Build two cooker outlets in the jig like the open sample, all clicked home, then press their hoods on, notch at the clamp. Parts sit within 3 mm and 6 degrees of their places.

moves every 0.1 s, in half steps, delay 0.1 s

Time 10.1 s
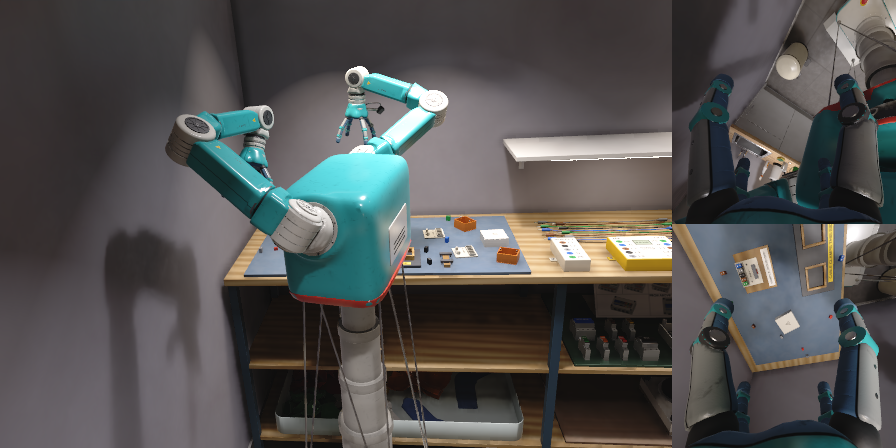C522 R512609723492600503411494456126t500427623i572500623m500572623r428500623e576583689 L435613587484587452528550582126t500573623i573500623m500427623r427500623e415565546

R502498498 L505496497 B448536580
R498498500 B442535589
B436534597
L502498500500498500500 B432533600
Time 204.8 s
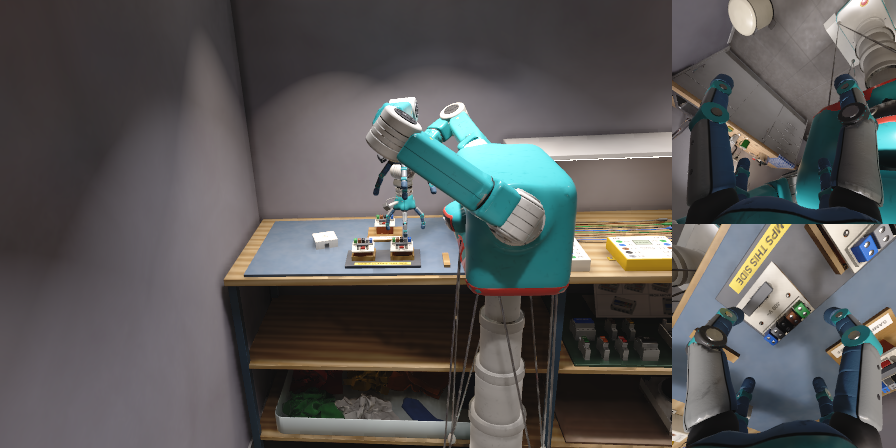C522 R552688696502600505512495599108t500439624i560500623m500561624r440500623e604599728 L537613573494587450510550586126t500573623i573500623m500427623r427500623e528565529

R594514550496494501500t500499501i494500501m500495501r506500501
R596514552496494501500t500511502i472500499m500473499r528500499
R596514552496494499500t500500499i499500500m500498500r501500500
R587512547498496500500t500509499i489500499m500488499r511500499
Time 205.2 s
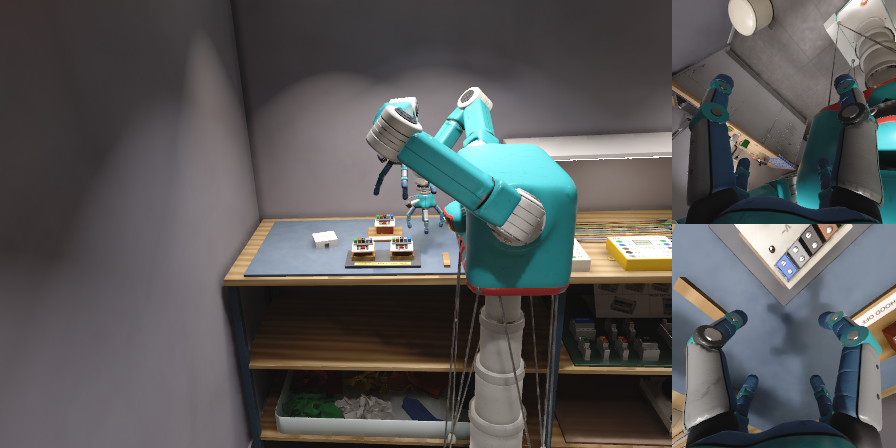C522 R572691706500600502507498600096t500443624i551500624m500552624r449500624e619585722 L537613573494587450510550586126t500573623i573500623m500427623r427500623e528565529

R578512541t500496498i512500499m500512499r488500499
R559508531500498500500
R540504524i510500500r490500500e514490492
R522502512t500498500
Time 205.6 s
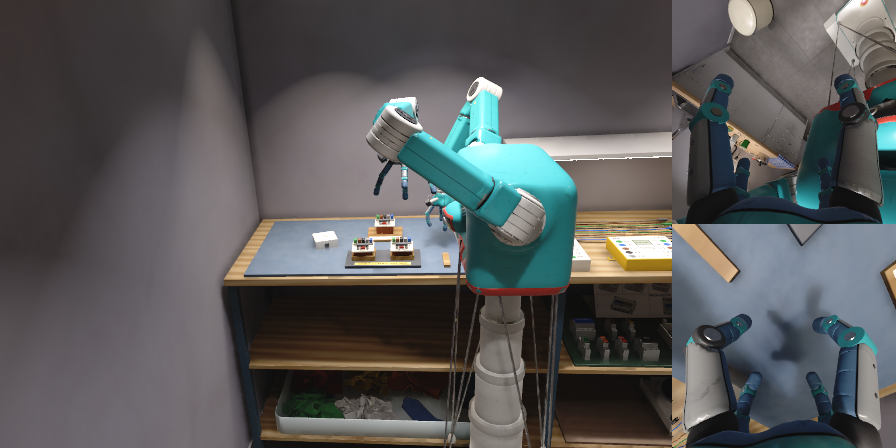C522 R589694715500600501505499600092t500446623i551500623m500551623r449500623e624578717 L537613573494587450510550586126t500573623i573500623m500427623r427500623e528565529

hold
R502498500498500500500
hold
R500498500500500500500
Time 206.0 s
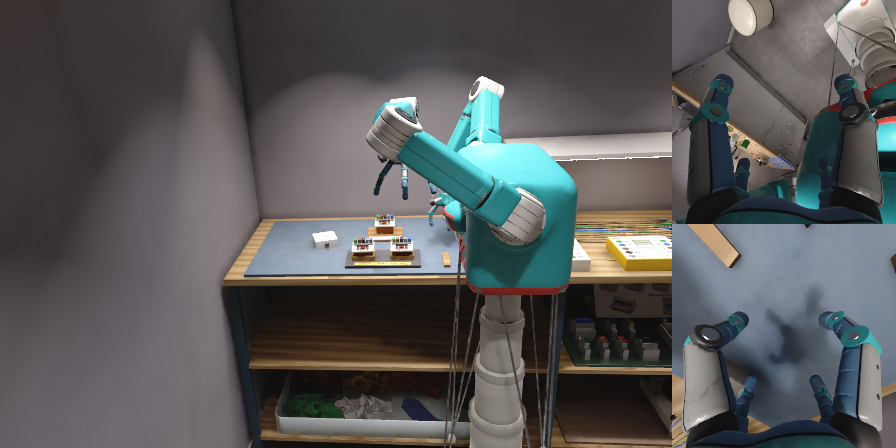C522 R592695716500600500504500600098t500444623i556500623m500556623r444500623e626577717 L537613573494587450510550586126t500573623i573500623m500427623r427500623e528565529

hold
hold
hold
hold
Re484494499
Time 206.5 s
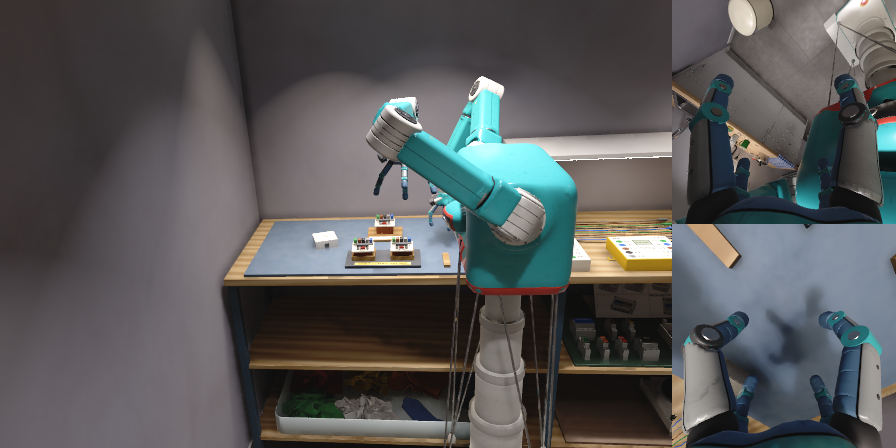C522 R592695716500600500504500600098t500444623i556500623m500556623r444500623e625577717 L537613573494587450510550586126t500573623i573500623m500427623r427500623e528565529

Re476488500
Re476490498
Re478492498
Re478492498
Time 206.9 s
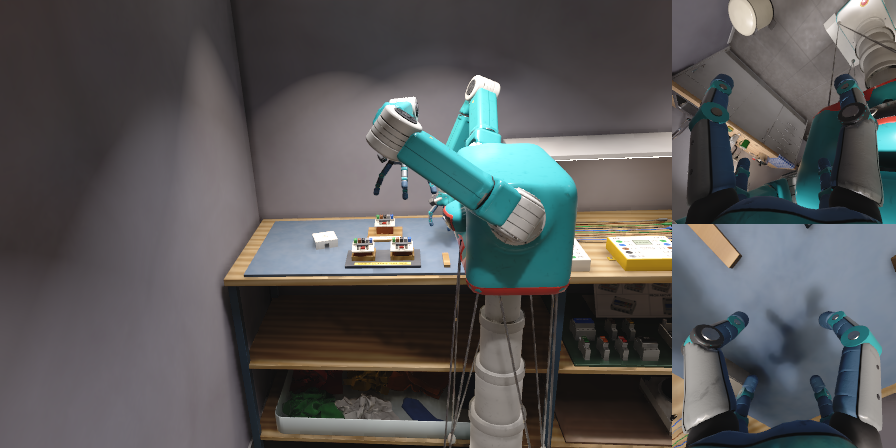C522 R592695716500600500504500600098t500444623i556500623m500556623r444500623e622576716 L537613573494587450510550586126t500573623i573500623m500427623r427500623e528565529

hold
hold
hold
hold
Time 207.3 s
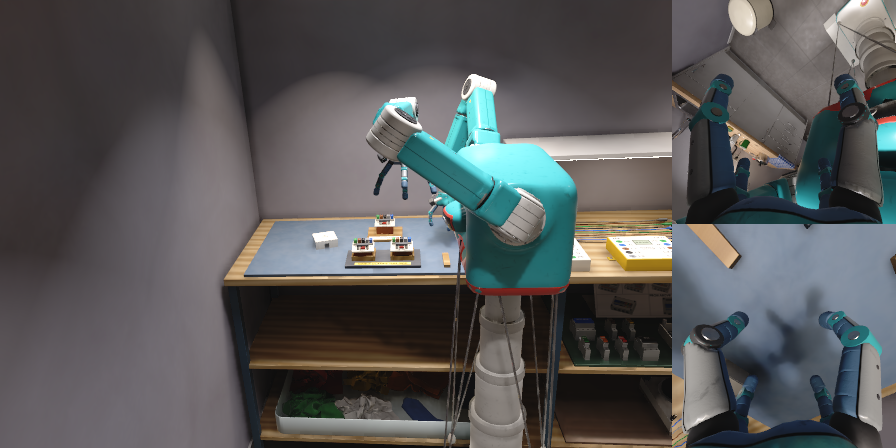C522 R592695716500600500504500600098t500444623i556500623m500556623r444500623e619574716 L537613573494587450510550586126t500573623i573500623m500427623r427500623e528565529

B497500500
B487500500
B473500500
B460500500
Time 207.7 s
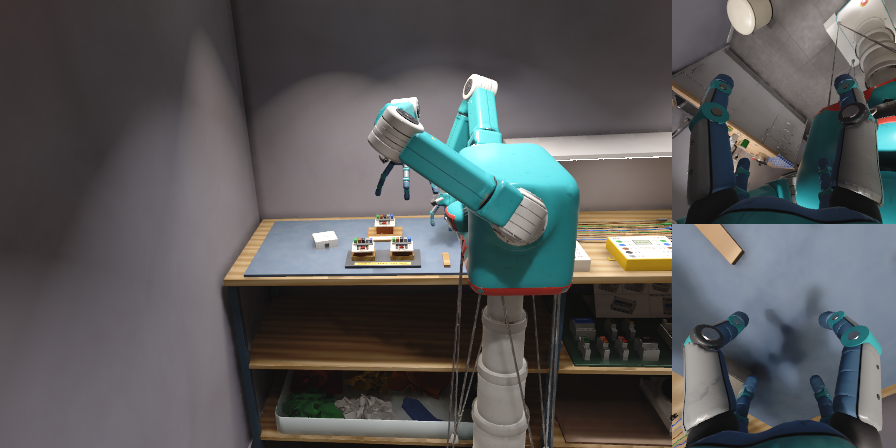C522 R594695716501600500504500600098t500444623i556500623m500556623r444500623e621574716 L540613573495587450510550586126t500573623i573500623m500427623r427500623e530565528

B449500500
B444500500
B443500500
B447500500
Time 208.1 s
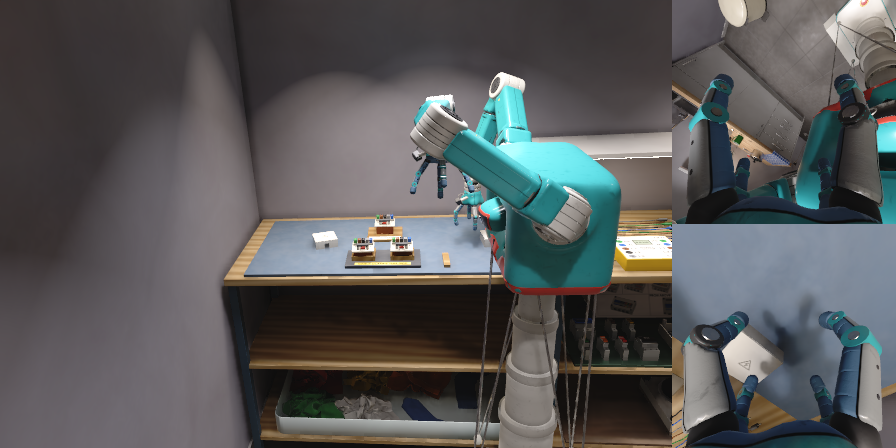C522 R618695714500600500504500600098t500444623i556500623m500556623r444500623e642574714 L564613570494587450510550586126t500573623i573500623m500427623r427500623e551565526

B455500500
B467500500
B482500500
hold
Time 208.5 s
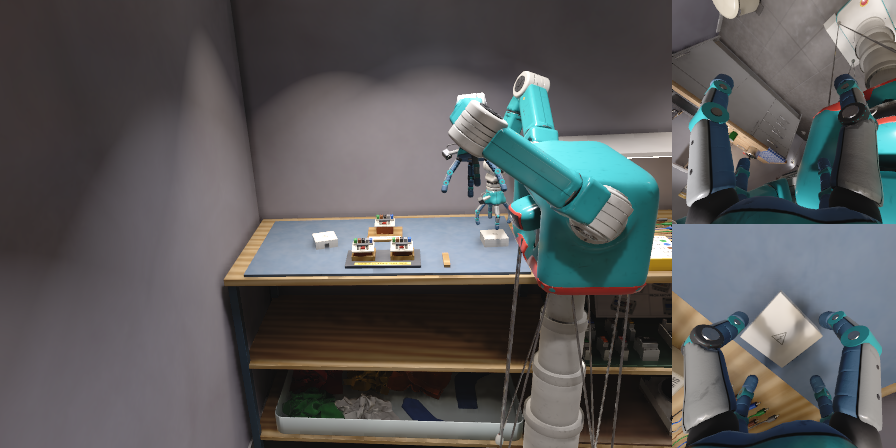C522 R635695712500600500504500600098t500444623i556500623m500556623r444500623e661574712 L581613569494587450509550586126t500573623i573500623m500427623r427500623e570565524

hold
hold
hold
hold
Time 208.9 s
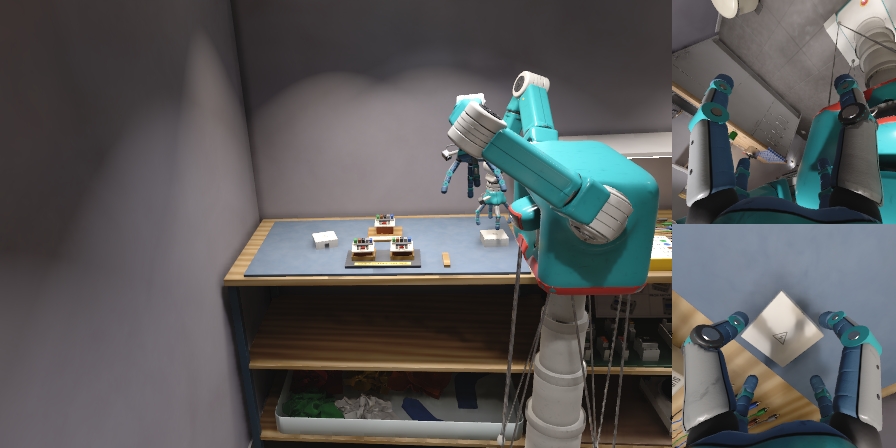C522 R635695712500600500504500600098t500444623i556500623m500556623r444500623e662574711 L581613569494587450510550586126t500573623i573500623m500427623r427500623e571565524

hold
hold
hold
hold
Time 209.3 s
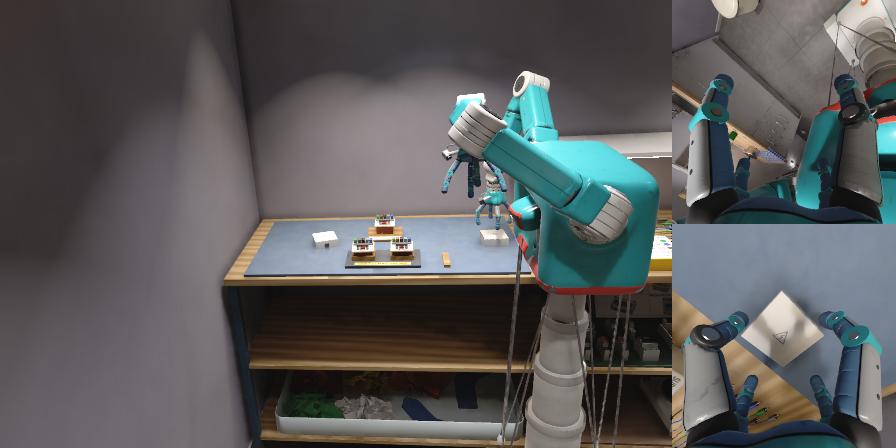C522 R635695712500600500504500600098t500444623i556500623m500556623r444500623e662574711 L581613569494587450510550586126t500573623i573500623m500427623r427500623e571565524

hold
hold
hold
R502514498500498500500
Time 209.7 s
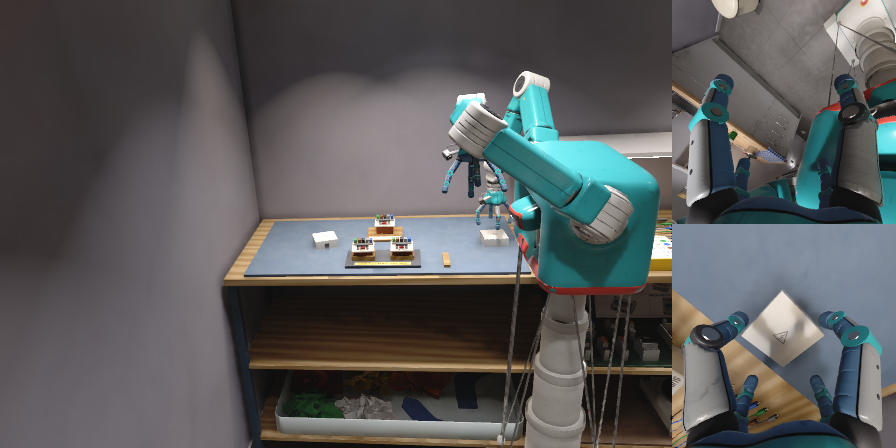C522 R635695712500600500504500600098t500444623i556500623m500556623r444500623e662574711 L581613569494587450510550586126t500573623i573500623m500427623r427500623e571565524

R503532496
R503544496500498500500
R502544498500498500500
R500536500
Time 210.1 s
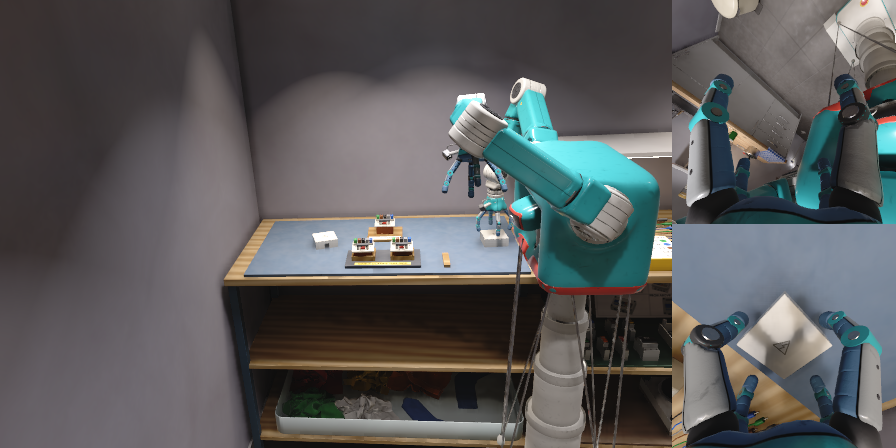C522 R635702711500600500503500600098t500444623i556500623m500556623r444500623e661580715 L581613569494587450510550586126t500573623i573500623m500427623r427500623e571565524

R500524500t500508500i497500500m500495500r504500500
R502512500i496500500m500494500r505500500
R502504500i496500500
Rt500502500i496500500m500494500r505500500
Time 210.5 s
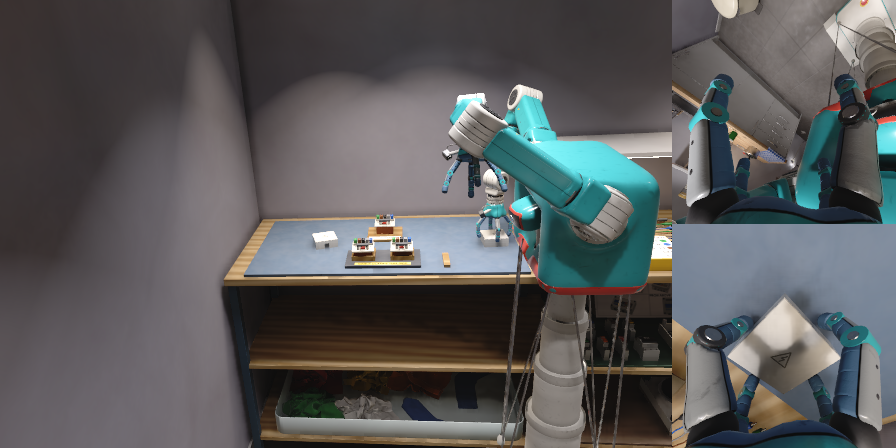C522 R635707711500600500502500600088t500451623i553500623m500552623r448500623e660586718 L581613569494587450510550586126t500573623i573500623m500427623r427500623e571565524

Ri496500500m500494500r505500500
Ri496500500m500499500r505500500
Rt500496500i496500500r500500499
Ri495500500r499500500
Rt500504500i493500500m500492500r508500500
Rt500516499i480500498m500477498r522500498
Rt500525496i468500492m500465492r535500492
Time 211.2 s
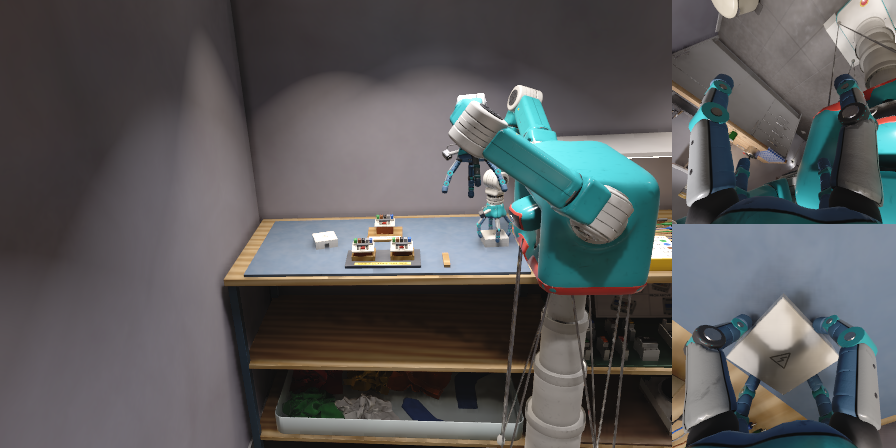C522 R635708711500600500503500600087t500448623i548500623m500549623r450500623e660586719 L581613569494587450510550586126t500573623i573500623m500427623r427500623e571565524

R500494500t500525495i464500490m500464490r537500490
R500476500500502500500
R494452499500508500500
R469432490500522500500
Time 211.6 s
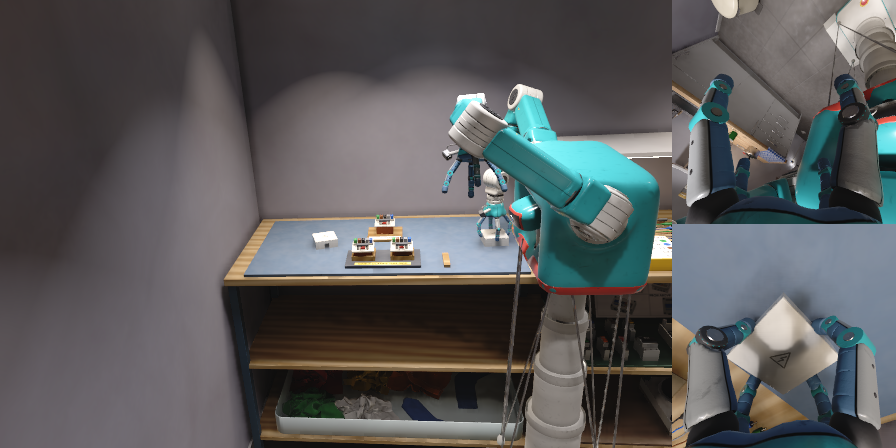C522 R635706711500600500503500600081t500453623i546500623m500547623r452500623e660585718 L581613569494587450510550586126t500573623i573500623m500427623r427500623e571565524

R439424477500536500500m500464490
R413440466500548500500
R395460460500556500500
R388476459500564500500
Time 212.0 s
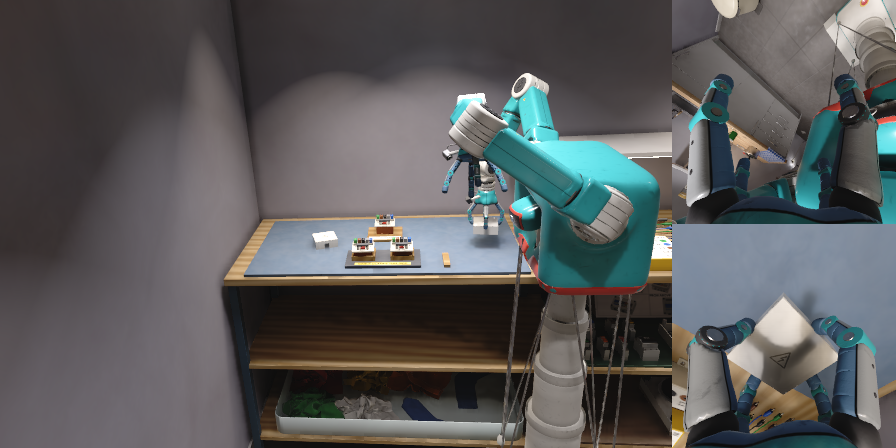C522 R623692707500600500528500596081t500453623i546500623m500547623r452500623e662578714 L581613568494587450510550586126t500573623i573500623m500427623r427500623e571565524

R386482459500570500500
R384484458500572500500
R384486458502574500500
R386486459502574500500
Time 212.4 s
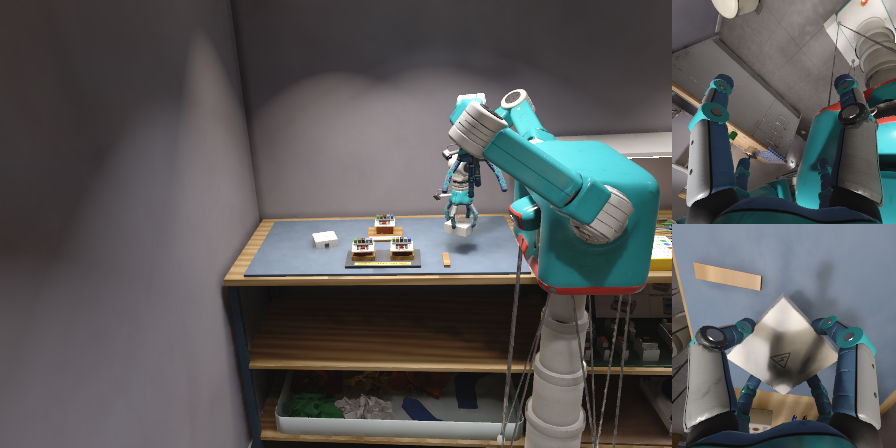C522 R598688698500600500571500571081t500453623i546500623m500547623r452500623e653594722 L581613569494587450510550586126t500573623i573500623m500427623r427500623e571565524

R386484457500572500500e407592505
R384484456500568500500e396578491
R386486457502562500500
R394492460502552500500
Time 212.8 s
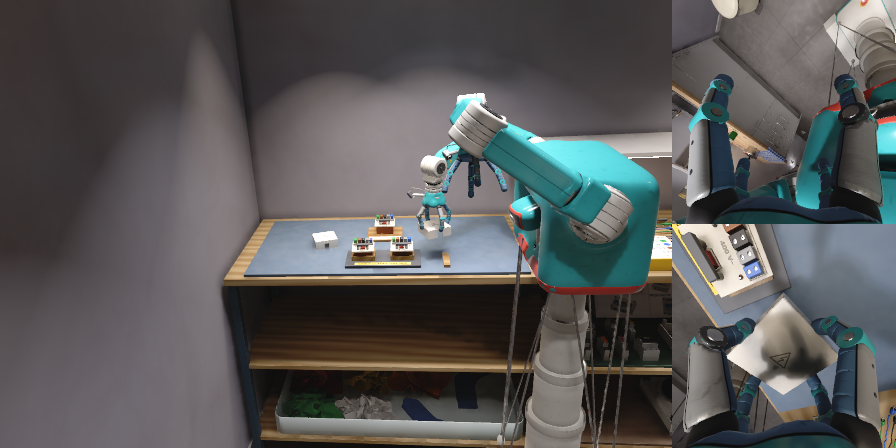C522 R572685689500600500597500525081t500453623i546500623m500547623r452500623e634615724 L581613569494587450510550586126t500573623i573500623m500427623r427500623e571565524

R407500464500540500500
R434510474500528500500
R462516485502516502500
R485510493502506502500
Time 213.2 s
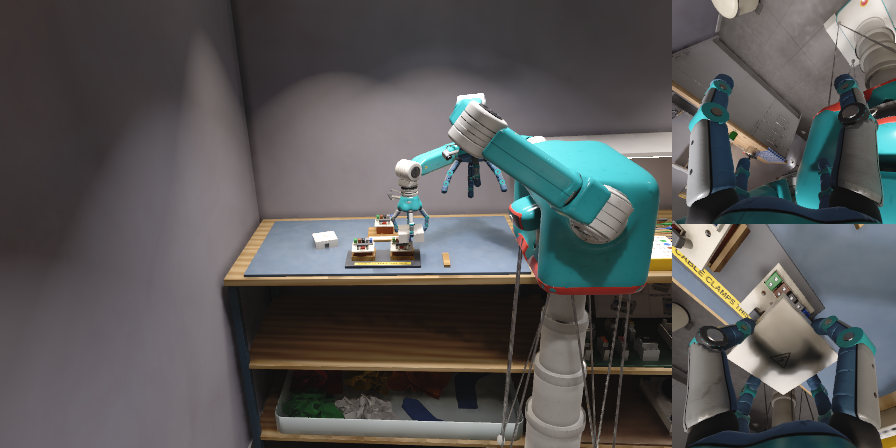C522 R552685682501600500600499493081t500453623i546500623m500547623r452500623e615625717 L581613569494587450510550586126t500573623i573500623m500427623r427500623e571565524

hold
hold
R502498500
hold
hold
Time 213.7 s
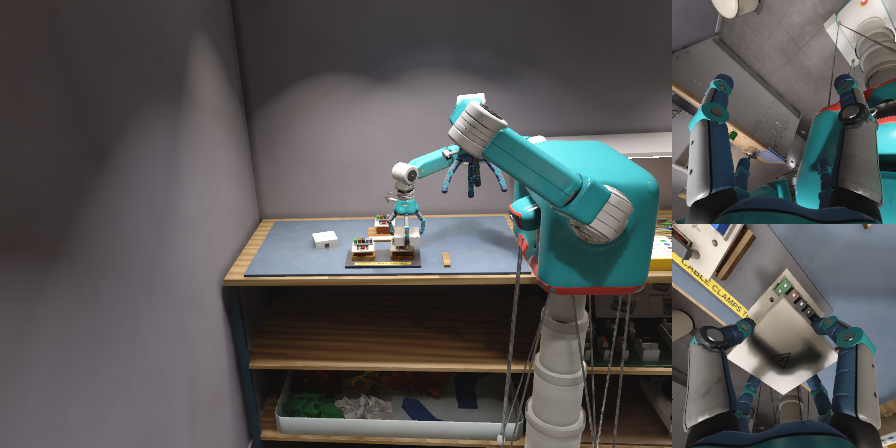C522 R550687681500600500600500491081t500453623i546500623m500547623r452500623e613627716 L581613569494587450510550586126t500573623i573500623m500427623r427500623e571565524

R504496501i465501490m501464490r536501490
Ri465501490m501464490r536501490
Ri465501490m501464490r536501490
Ri465501490m501464490r536501490
Ri465501490m501464490r536501490
Ri465502490m501464490r536502490
R497498506i465502490m501464490r536502490
R489500516498502500500i465502490m501464490r536502490
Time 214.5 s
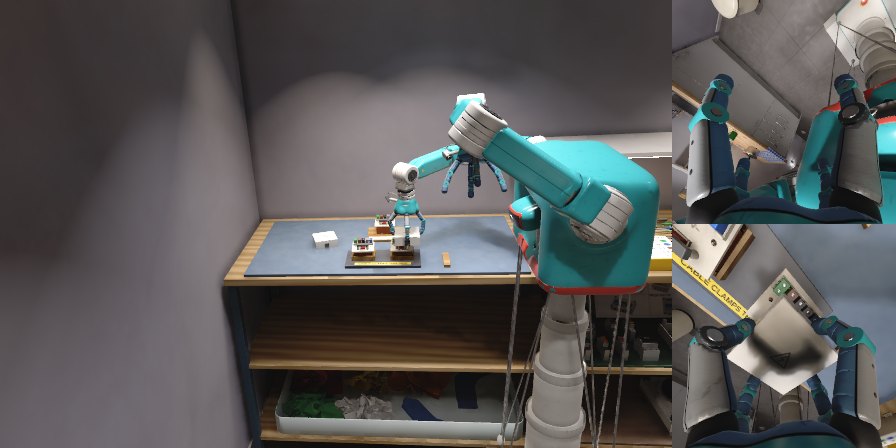C522 R550687682500600500600500491081t500453623i546500623m500547623r452500623e613627716 L581613569494587450510550586126t500573623i573500623m500427623r427500623e571565524

R483502525i465502490m501464490r536502490
R480504529498502500500i465502490m501464490r536502490
R486508522i465502490m501464490r536502490
R494516509i465502490m501464490r536502490
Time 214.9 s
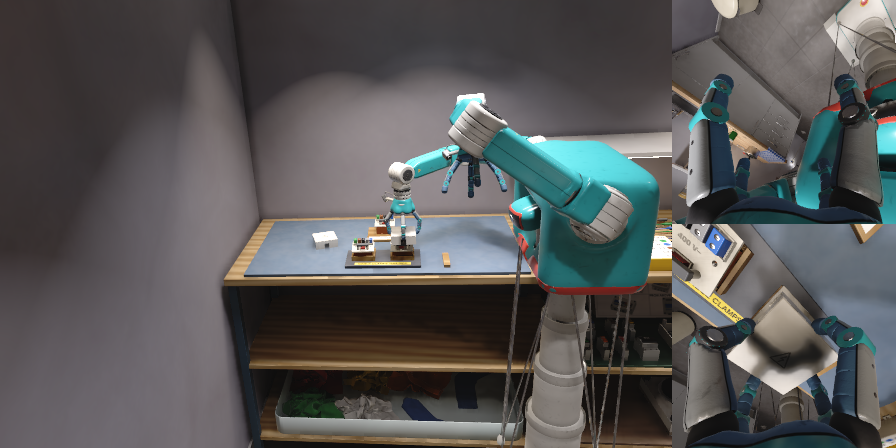C522 R547688686500600499599499489081t500453623i546500623m500547623r452500623e612627716 L581613569494587450510550586126t500573623i573500623m500427623r427500623e571565524

R500522500i465502490m501464490r536502490
R502522500i465502490m501464490r536502490
R502520500t500523496i465502490m501464490r536502490
R502518498i465502490m501464490r536502490
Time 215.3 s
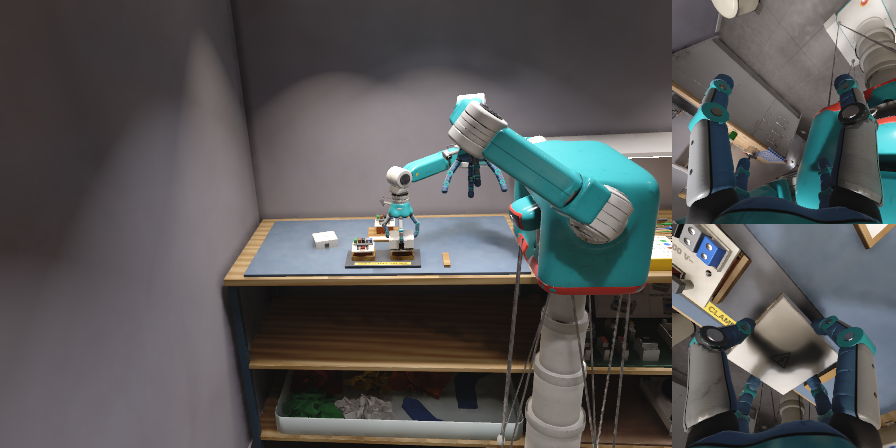C522 R546693688501600499599499489081t500453623i546500623m500547623r452500623e612629715 L581613569494587450510550586126t500573623i573500623m500427623r427500623e571565524

R502512498i465502490m501464490r536502490
Ri465502490m501464490r536502490
Ri465502490m501464490r536502490
R502502500500500500500i465502491m501464491r536502491
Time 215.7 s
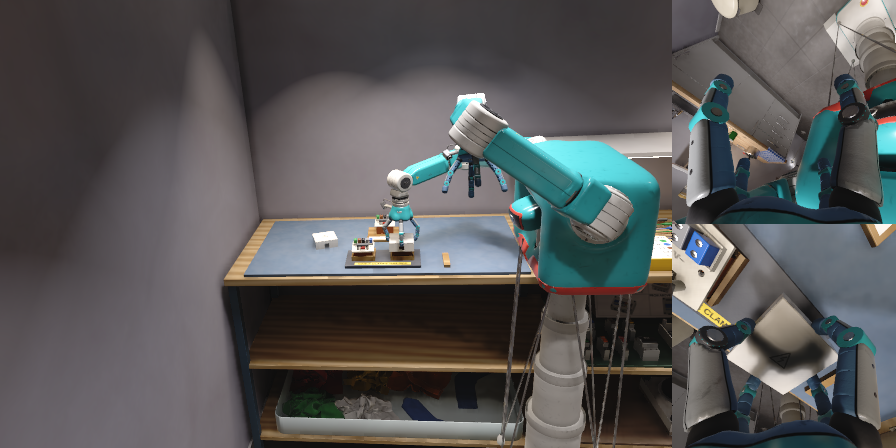C522 R546695688500600499599500489081t500453623i546500623m500547623r452500623e612631715 L581613569494587450510550586126t500573623i573500623m500427623r427500623e571565524

Ri465502491m501464490r536502490
R502506500t500532491i454502482m501454482r547502482
R504514501t500534490i452502480m501451479r550502480
R504520501t500535490i451502479m501451479r550502479
R504528503i451502480m501451479r550502479
R506530503
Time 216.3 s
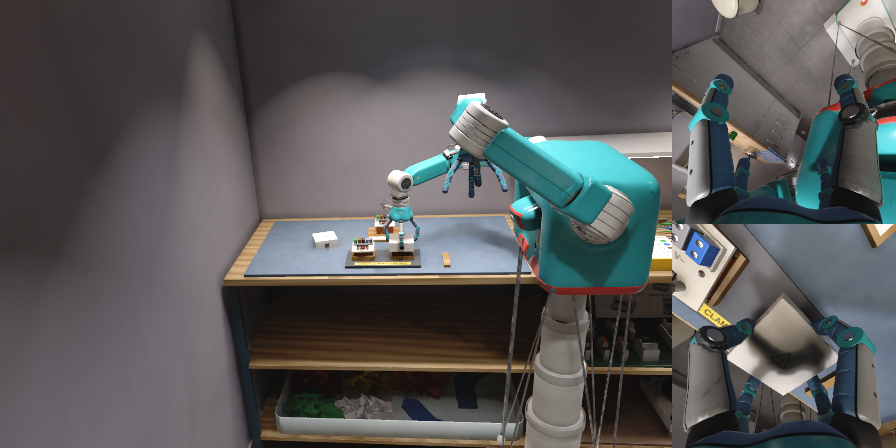C522 R546695688499600499599501489080t500453623i546500623m500546623r453500623e612631715 L581613568494587450510550586126t500573623i573500623m500427623r427500623e571565524

R506530503
R504522503
R504510501
R502504500
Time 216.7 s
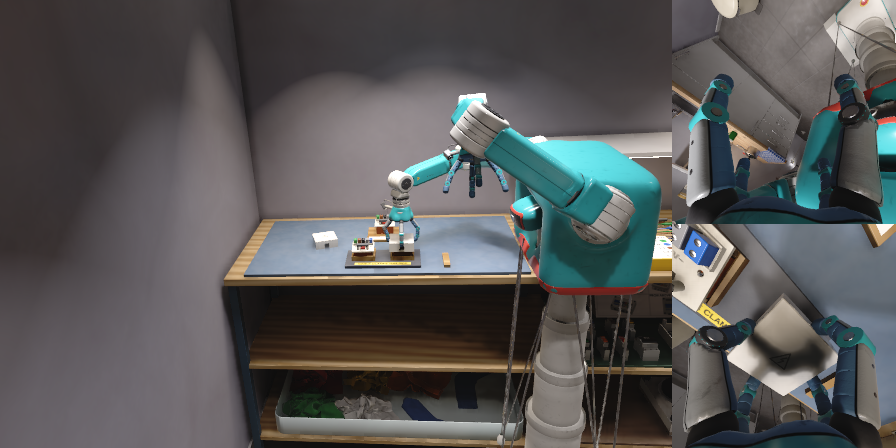C522 R546696688499600499599501489080t500453623i546500623m500546622r453500623e612631715 L581613568494587450510550586126t500573623i573500623m500427623r427500623e571565524

hold
hold
R502502500t500527494i462500488m500461488r540500488
R502500500t500509499i486500499m500486499r515500499
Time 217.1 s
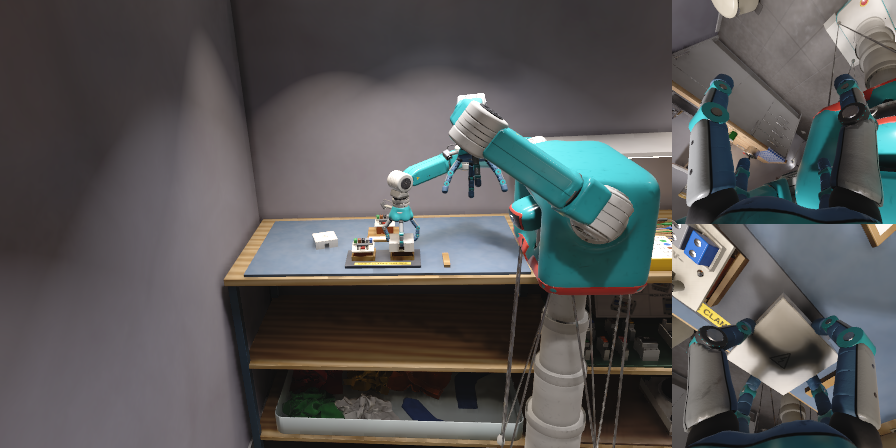C522 R546696688500600499599500489080t500453623i546500623m500546623r453500623e612631715 L581613568494587450510550586126t500573623i573500623m500427623r427500623e571565524

Rt500499500i501500500m500501500r499500500
Rt500498500i502500500m500502500r498500500
Rt500497500i503500500m500503500r497500500
Rt500497500i503500500m500503500r497500500
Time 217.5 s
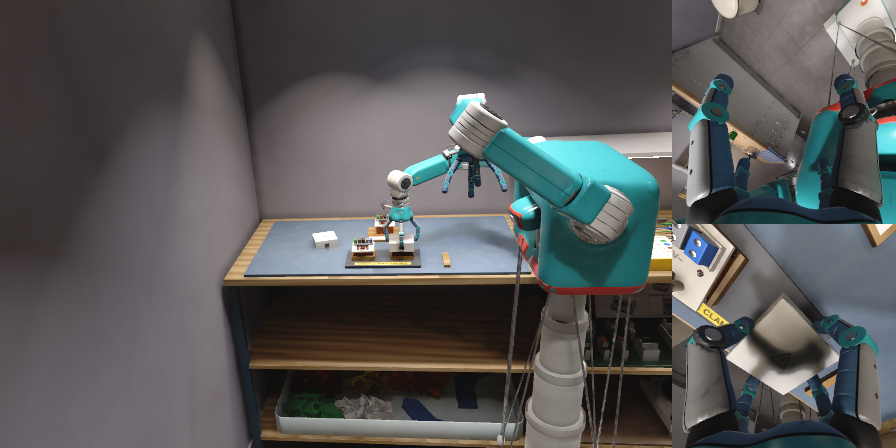C522 R546696688500600499599500489085t500450623i549500623m500549623r450500623e612631715 L581613569494587450510550586126t500573623i573500623m500427623r427500623e571565524

Rt500493500i507500500m500507500r493500500
Rt500495500i506500500m500505500r496500500
Ri504500500
hold
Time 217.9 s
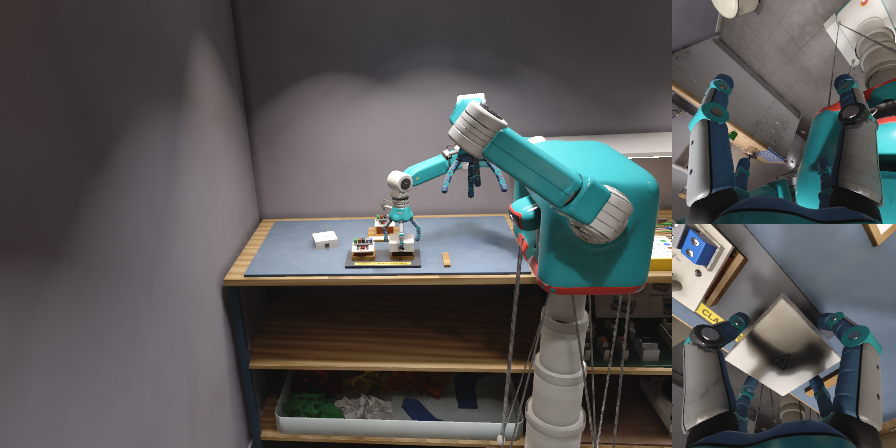C522 R546696688500600499599500489097t500444623i555500623m500555623r445500623e612631715 L581613569494587450510550586126t500573623i573500623m500427623r427500623e571565524

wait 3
R502494500
R502476500
R499458508i501500500m500501500
R490458545500492500500
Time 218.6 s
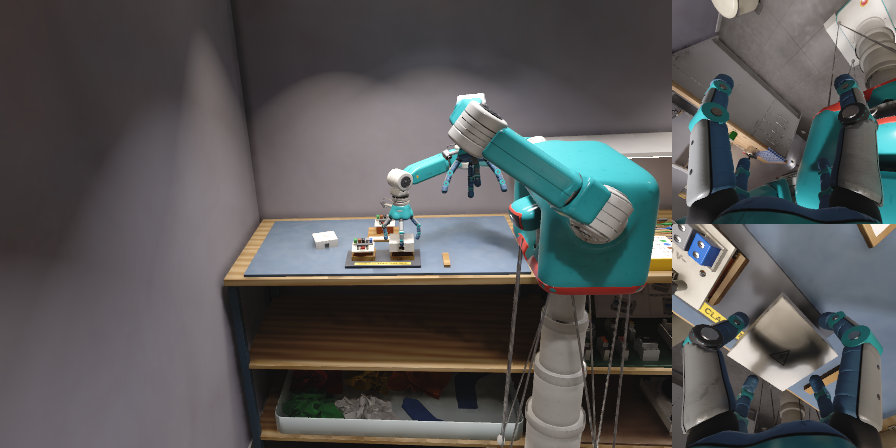C522 R546693688500600499599500489097t500444623i555500623m500555623r445500623e612630715 L581613569494587450510550586126t500573623i573500623m500427623r427500623e571565524

R482468586500482500500
R478482610500474500500
R477492614500470500500
R478500606500472500500
